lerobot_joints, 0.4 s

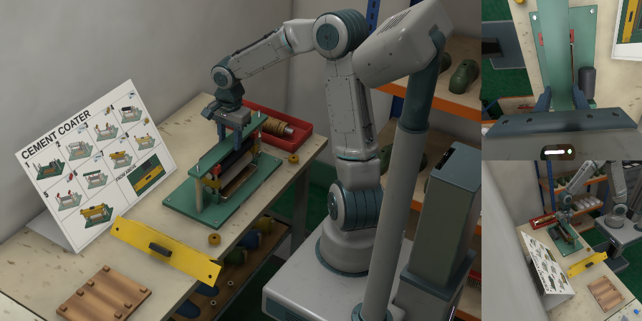R joints 43 21 38 114 -18 50 -88, 490 -91 161, 1 -2 -100, 100 4 0, 39. Torso joints 483. Base. Camera -352 1030 1208, 46 -64 -62, -81 -59 1
{"j1.pos": 42.8, "j2.pos": 20.8, "j3.pos": 37.6, "j4.pos": 113.8, "j5.pos": -18.1, "j6.pos": 50.4, "j7.pos": -87.7, "grip.pos": 36, "t1.pos": 483.3, "forward.pos": 0.0, "left.pos": 0.0, "turn_left.pos": 0.0}

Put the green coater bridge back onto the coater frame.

{"j1.pos": 42.7, "j2.pos": 20.7, "j3.pos": 37.6, "j4.pos": 113.8, "j5.pos": -18.0, "j6.pos": 50.4, "j7.pos": -87.7, "grip.pos": 46, "t1.pos": 483.3, "forward.pos": 0.0, "left.pos": 0.0, "turn_left.pos": 0.0}
